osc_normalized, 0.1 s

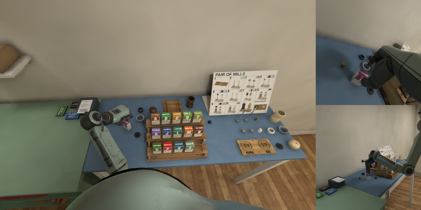R 615 -4 103, 10 -16 -98, 52 -83 19, 31, tips 19 22 148, 19 91 150, 8 52 89, -13 48 79. Base. Head -21 50. Camera 102 -27 808, 60 -22 -77, -35 -94 0

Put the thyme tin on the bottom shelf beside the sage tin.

[0.000, 0.000, -0.051, -0.001, 0.000, 0.026, 0.48, 0.000, 0.008, 0.000, 0.000, -0.011, 0.000, 0.000, 0.000, 0.000, 0.000, 0.000, 0.000, 0.000, 0.000, 0.000, 0.000, 0.000]
